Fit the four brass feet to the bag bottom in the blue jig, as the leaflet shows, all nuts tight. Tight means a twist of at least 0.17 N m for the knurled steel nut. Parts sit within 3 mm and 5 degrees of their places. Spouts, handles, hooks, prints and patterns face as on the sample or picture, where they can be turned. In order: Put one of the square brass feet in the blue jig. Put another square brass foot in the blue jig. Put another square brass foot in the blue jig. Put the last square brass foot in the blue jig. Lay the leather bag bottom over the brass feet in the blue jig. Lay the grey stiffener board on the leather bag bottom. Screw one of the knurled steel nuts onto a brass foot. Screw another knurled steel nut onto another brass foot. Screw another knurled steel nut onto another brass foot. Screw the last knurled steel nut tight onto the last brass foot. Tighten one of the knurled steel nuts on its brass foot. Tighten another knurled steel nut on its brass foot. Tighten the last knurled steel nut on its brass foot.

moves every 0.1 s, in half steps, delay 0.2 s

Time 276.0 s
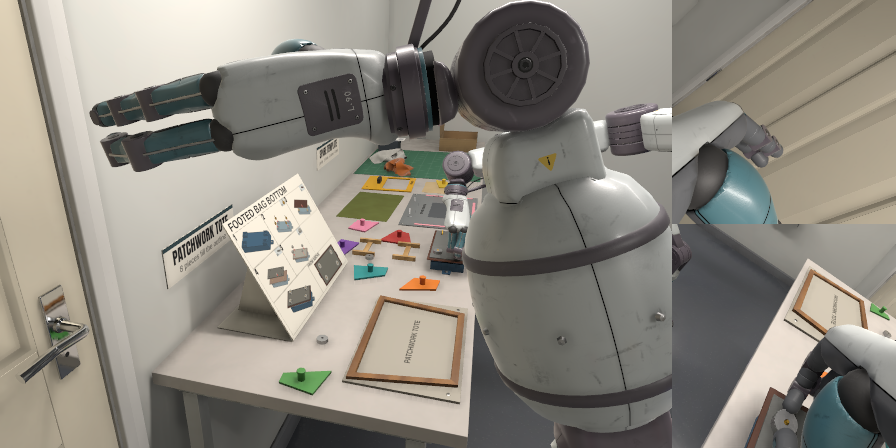C522 R586649562503600501460502408007t524538633i527576635m509554587e690558555 L468513355428509569566481572119t521514652i530370654m506370654e571607314

R504502500501580503500
R504504500501566503500t505519491m500501497
R503504499499556502500
R504504500499552502500
R503504497501550503500t506519491m500501498
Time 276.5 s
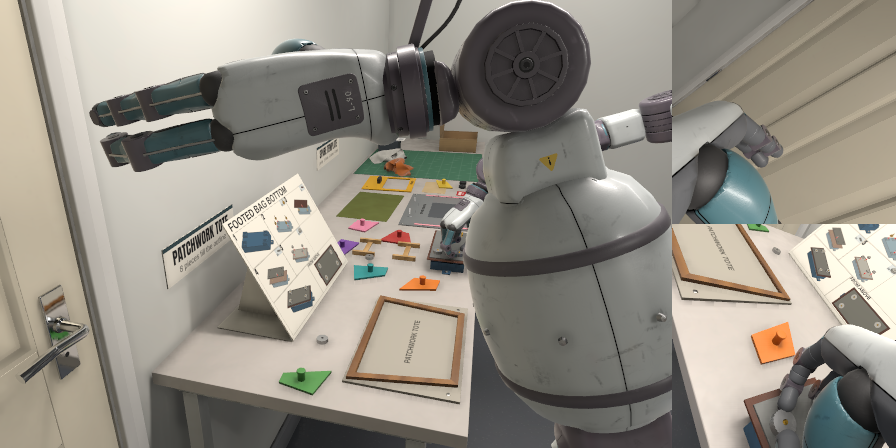C522 R586649562502600500407502463006t521538633i532575636m509554581e709550556 L468513354428509569566481572119t521514652i530370654m506370654e571607314

R503504497501548503500
R503504497500546500500
R501504496500546500500
R501504496502548501500
R501504496502550501500
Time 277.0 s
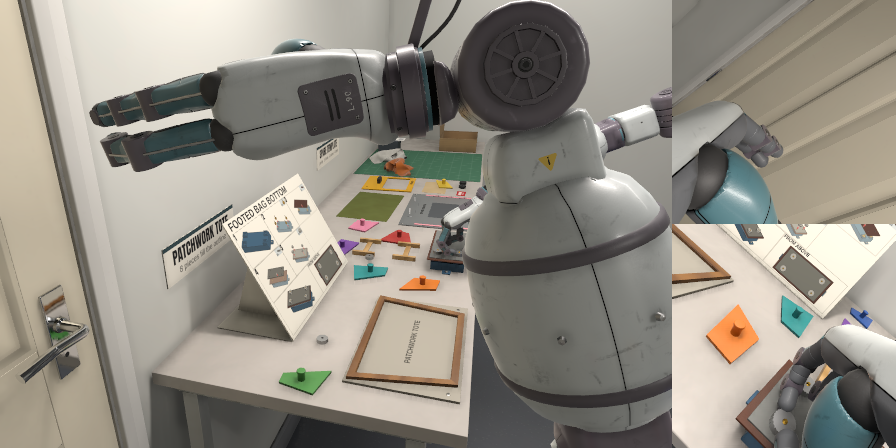C522 R586649563502600500400502507007t522538633i532575636m509555578e715547555 L468513355428509569566481572119t521514652i530370654m506370654e571607314

R501504496502554501500t507520491
R501504496502558501500
R500504496502562501500e475508503
R500504496502566501500
R498504495502560501500
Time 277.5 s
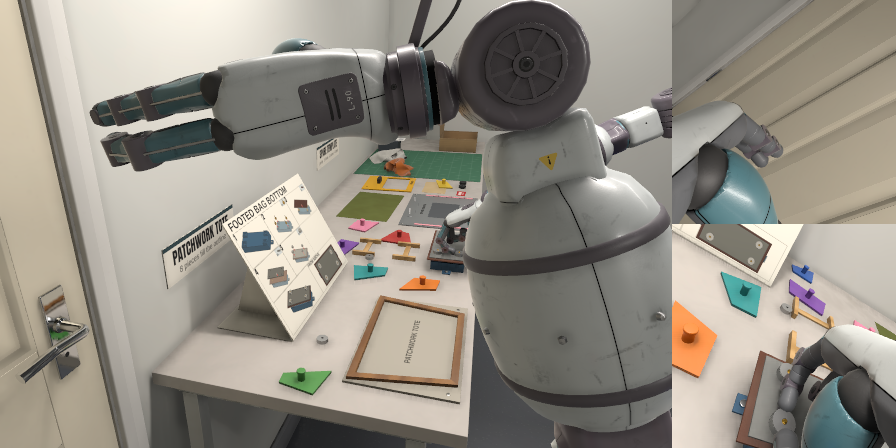C522 R587648563501600500414501552007t524538633i532575636m509555578e715547555 L469513355428509569566481572119t521514652i530370654m506370654e571607314

R498504495500550500500
R497504497501532498500
Ri499480488
hold
hold
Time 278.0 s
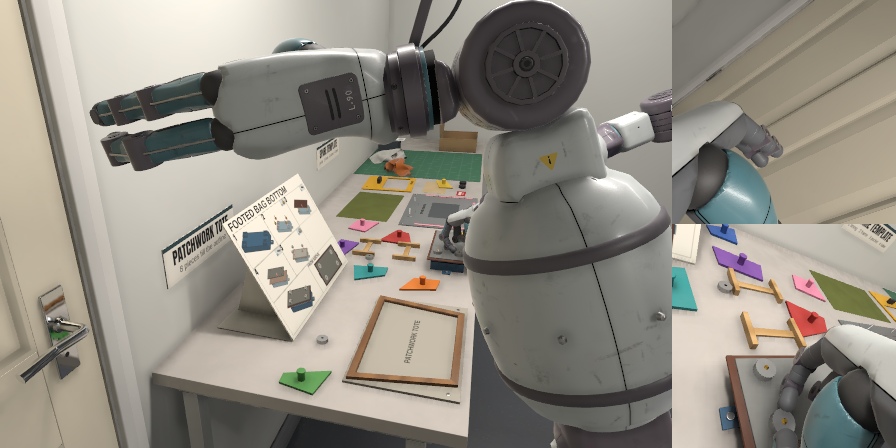C522 R588648563500600500447500585007t523538633i532575636m509555578e709550556 L469513354428509569566481572119t521514652i530370654m506370654e571607314

R498502499500518500500t506520491i504482490
R498504499500536500500
R497504497502540501500
R495504496503536499500i501481489
R494504498501532498500
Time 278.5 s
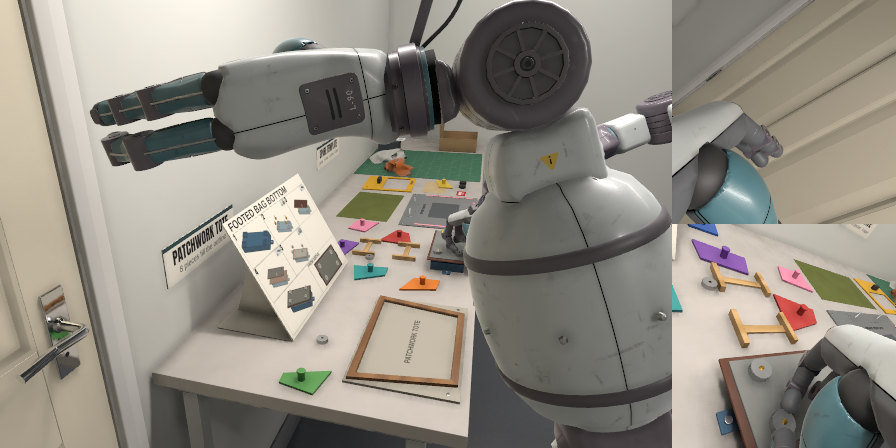C522 R588648563500600500458500591008t526537633i530575636m509555578e706552556 L469513354428509569566481572119t521514652i530370654m506370654e571607314

R494504498501530498500i498480488
R493504497501518498500i496480487
R492504499501508498500
hold
Ri502481488
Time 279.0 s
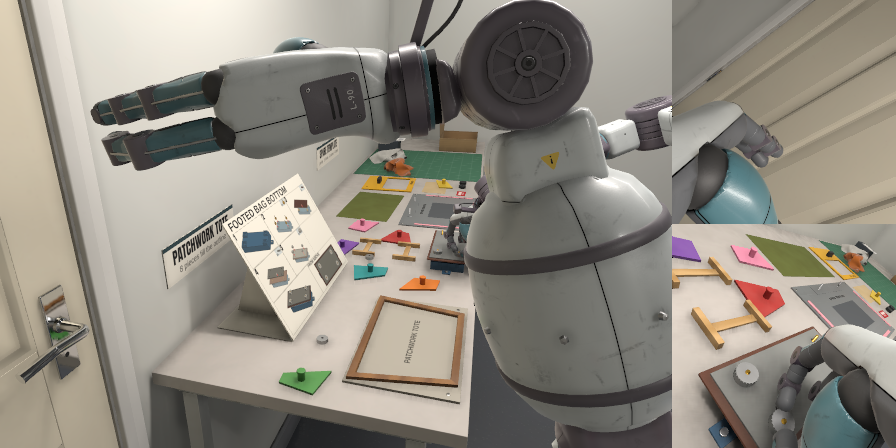C522 R588648562500600501483499599007t524538633i532575636m509555578e700555556 L469513354428509569566481572119t521514652i530370654m506370654e571607314

R498504499500504500500
R498504499500518500500t507520491i504482490
R498504499500534500500
R496504499501538498500
R494504498501536498500i501481488
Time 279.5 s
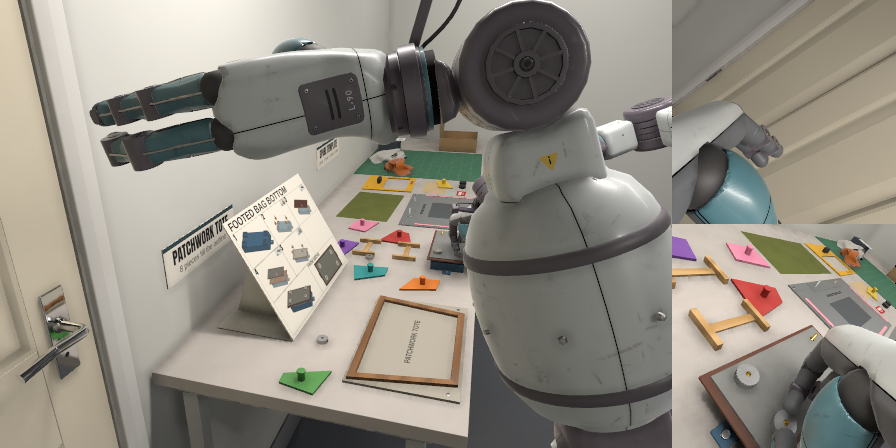C522 R588648562500600500488500599007t525538633i527575636m509555578e698556556 L469513354428509569566481572119t521514652i530370654m506370654e571607314

R496504499501534498500e463512496
R496504499500530500500
R496504500501520498500
hold
hold
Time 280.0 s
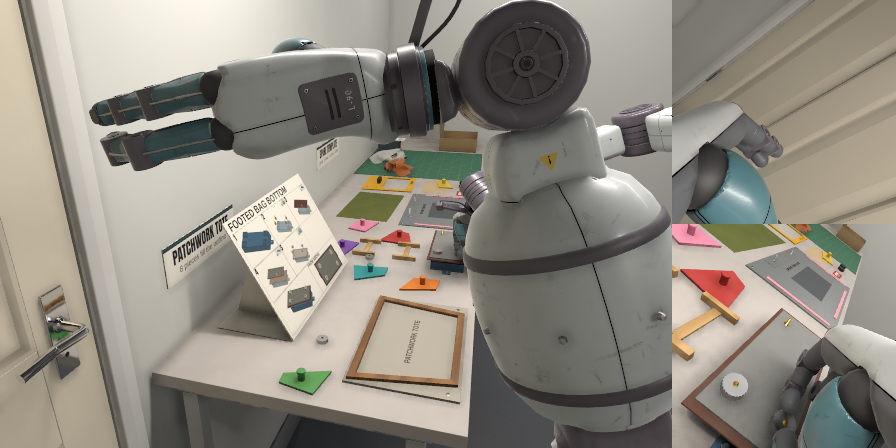C522 R588648562500600501518499598007t523538634i530575636m509555578e691559555 L468513354428509569566481572119t521514652i530370654m506370654e571607314

hold
Rt505510496i500489494
Rt500501500i500499500
Rt500499500i500501500
hold
Rt501499500i500501500
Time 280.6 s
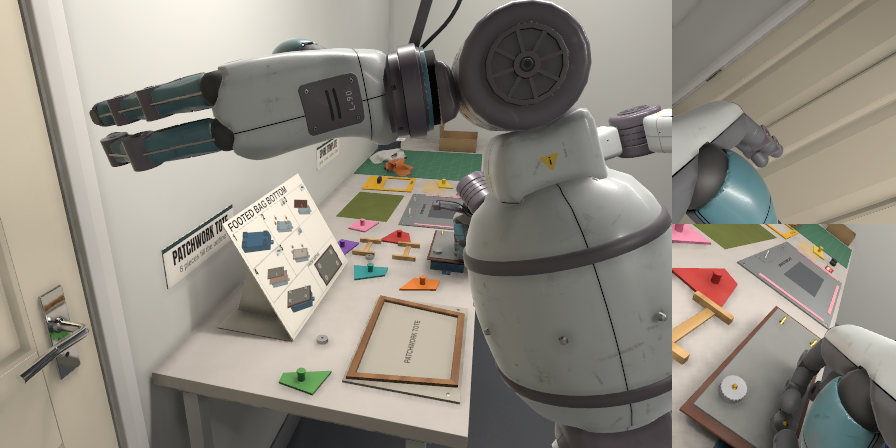C522 R588648562501600501521499598008t523537633i529575636m509555578e690560555 L469513354428509569566481572119t521514652i530370654m506370654e572607314

Rt501498500i500501500
Rt501494500i500506499m500500501
R500502500500500500500t502491500i499511499m500499507
Ri497508499m500498509
Rt501499500m500499509
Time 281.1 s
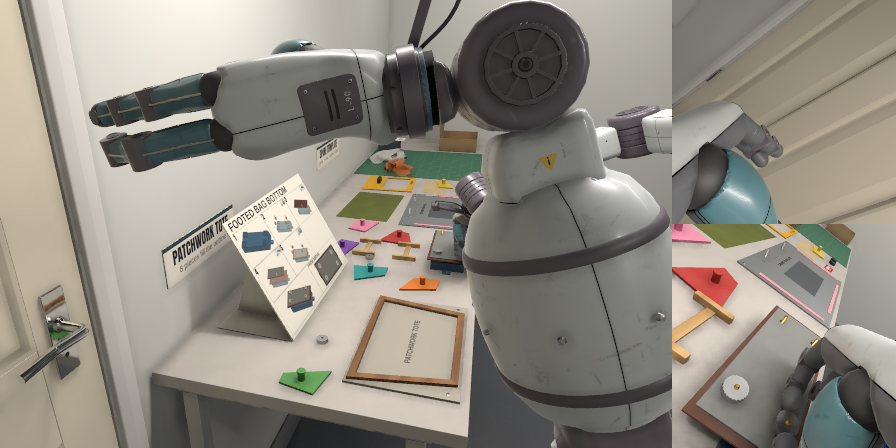C522 R587649562501600501522499598015t523532633i529580636m509555579e689560555 L468513354428509569566481572119t521514652i530370654m506370654e571607314

Rt500503500i498500500m500500507
Ri499499500m500501505
R500492500i499499500
R500476500
R490468492500490500500
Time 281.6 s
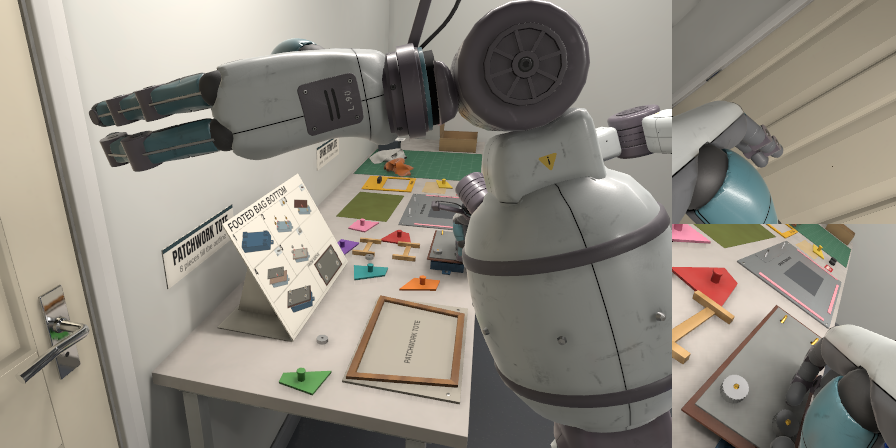C522 R588649562501600501522499598019t524530633i526586635m509554592e689560555 L468513354428509569566481572119t521514652i530370654m506370654e571607314

R475474477500474500500
R455486461500460500500
R438492445500448500500
R426494437500442500500e475502499
R420494430500438500500e471502497
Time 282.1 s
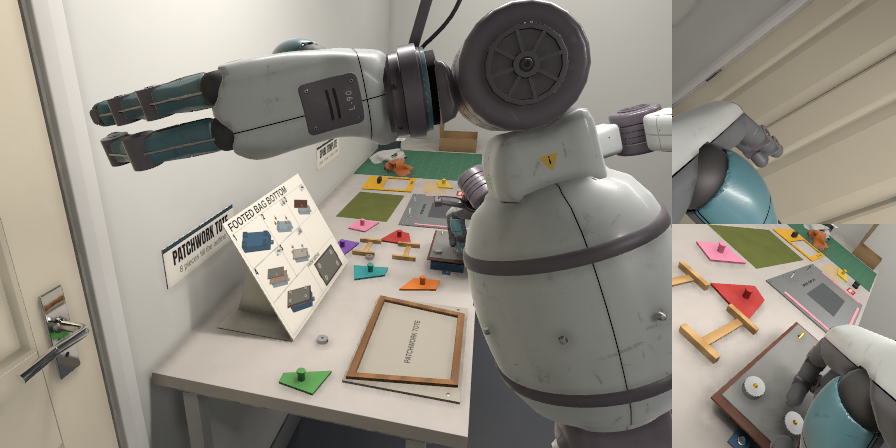C522 R581643556501600501501499600019t524531633i525585635m509554592e689559555 L469513354428509569566481572119t521514652i530370654m506370654e572607314

R416492428499438502500e467504496
R415492426499440502500e464506494
R417496427497440501500
R415496426497438501500
R416498428499438502500
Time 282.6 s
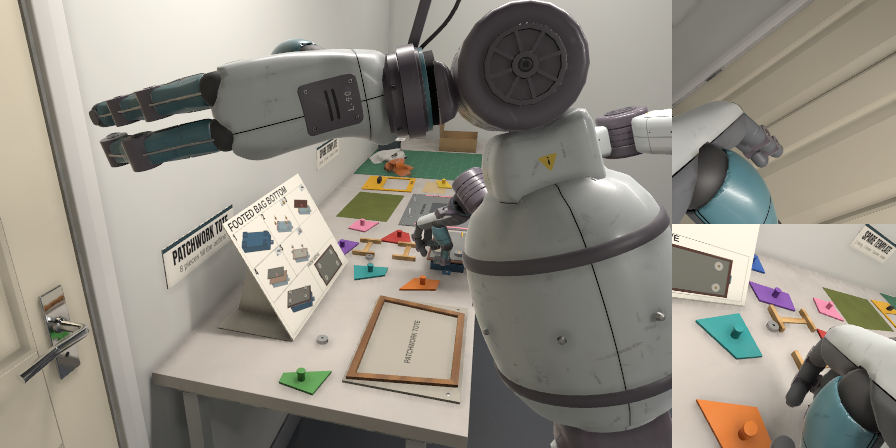C522 R560641538501600501449500586019t524531633i525585635m509554592e681560554 L468513354428509569566481572119t521514652i530370654m506370654e571607314

R419500427499440502500e452506490
R419502427497440501500e447504488
R416504428497440501500e444506484
R416506428497438501500e439506480
R418508429497438501500e436506477
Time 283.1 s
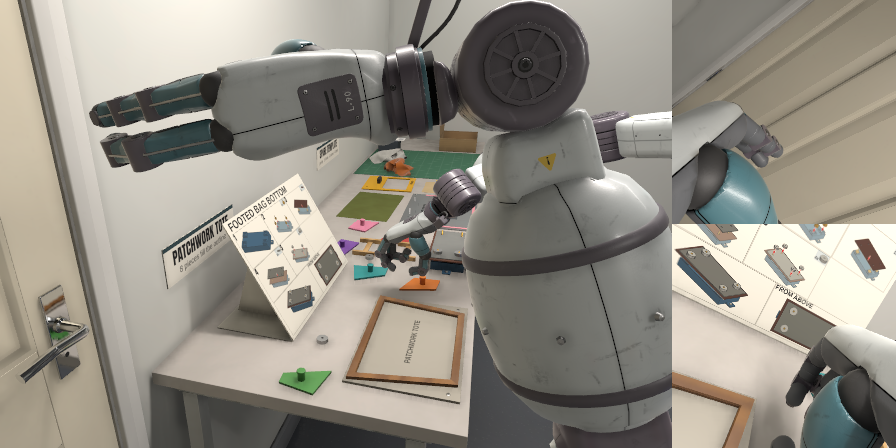C522 R539641519502600501411501546019t524531633i525585635m509554592e668562551 L468513354428509569566481572119t521514652i530370654m506370654e571607314

R420510430497440501500e431506473
R420512430499440502500e424506468
R418514429499440502500e418506463
R418516429497440501500
R418514431497440501500
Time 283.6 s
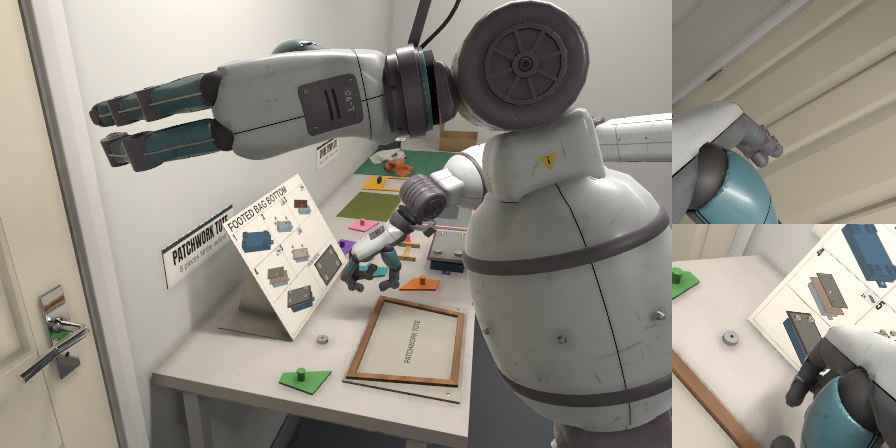C522 R518644500502600502400502493019t524531633i525585635m509554592e650564544 L468513355428510569566481572119t521514652i530370654m506370654e571607314

R419514432497440501500
R426520437500442500500
R435526442500448500500
R447528454500458500500
R458526464499468502500
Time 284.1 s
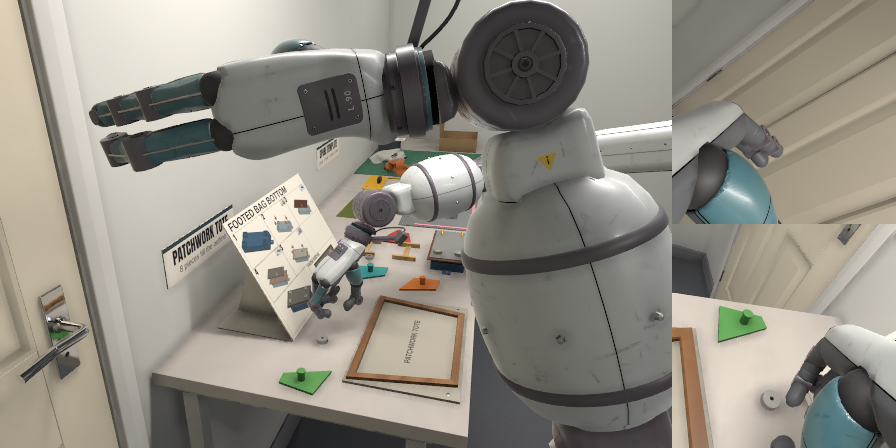C522 R498648483502600501418502443019t524531633i525585635m509554592e626569529 L468513355428510569566481572119t521514652i530370654m506370654e571607314

R475520477499478502500
R489510489
R498502499502498501500e495492496
hold
hold
